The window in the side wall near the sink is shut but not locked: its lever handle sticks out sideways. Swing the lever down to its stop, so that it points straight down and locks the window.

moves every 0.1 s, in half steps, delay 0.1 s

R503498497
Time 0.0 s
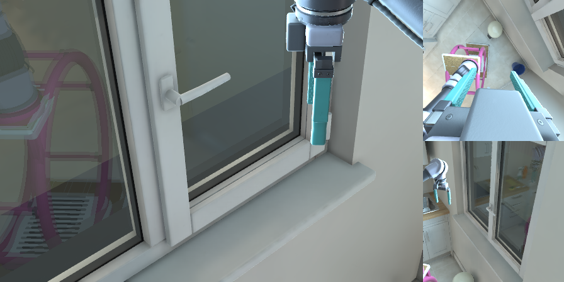C536 R530611410500600500508500600080e584593344

R500508513506498498500
R498522535515494496500
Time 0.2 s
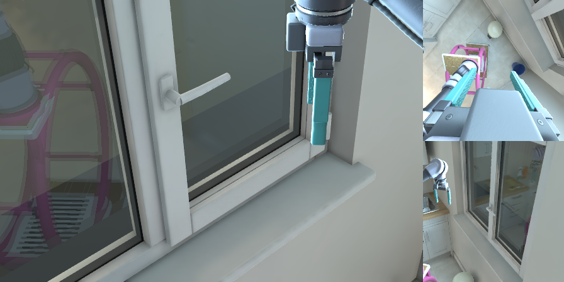C536 R530611410500600500508500600080e584593344

R493538558523488494500
R492548574530484493500
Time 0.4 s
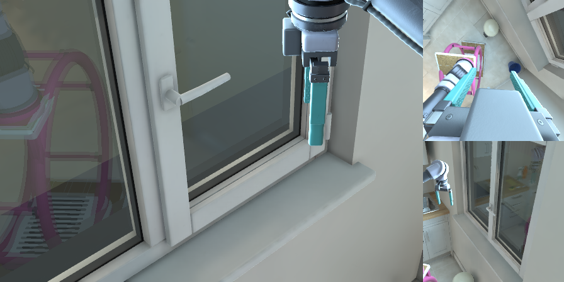C536 R529614415502600507505493600080e584593344

R489554584535482495500
R488552585537482498500
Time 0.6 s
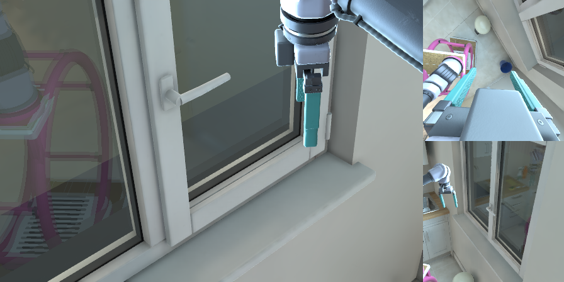C536 R528620424504598518498482598080e584593344

R488548583538482499500
R485544580538482502500
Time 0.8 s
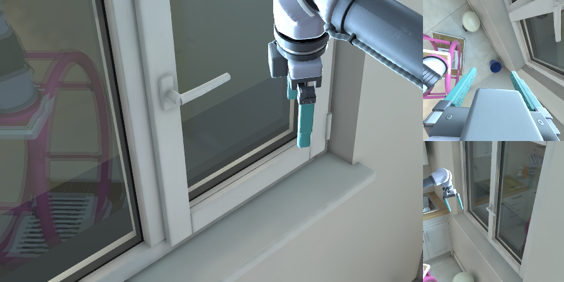C536 R526627435503594533490467594080e586593343

R484540575538480505500
R483536574538480508500
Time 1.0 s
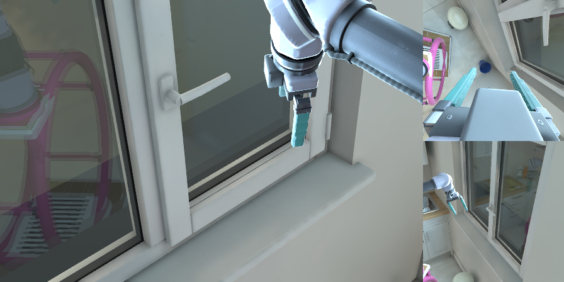C536 R525630441500591542486458590080e586593343

R484532568536480509500
R483530564537480511500
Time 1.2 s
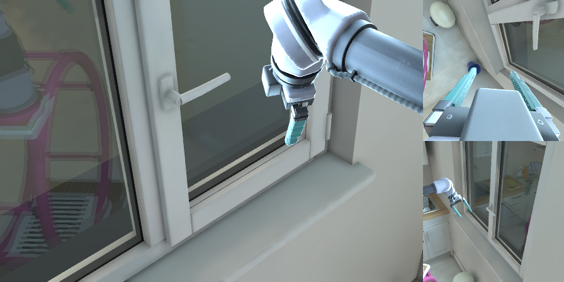C536 R523634449495584553481447582080e588594341

R482528559536480512500
R480526558536480515500
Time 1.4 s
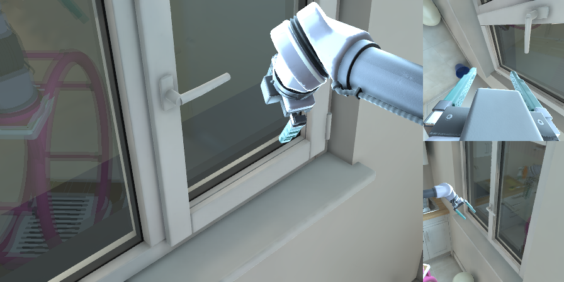C536 R521638456488577563478436574080e589594340

R481520555534480516500
R481516552534480516500
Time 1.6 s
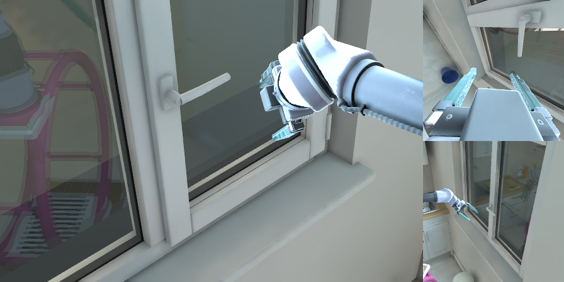C536 R518641462479568570476427564080e590594340

R480514548534482519500
R482512544534482519500
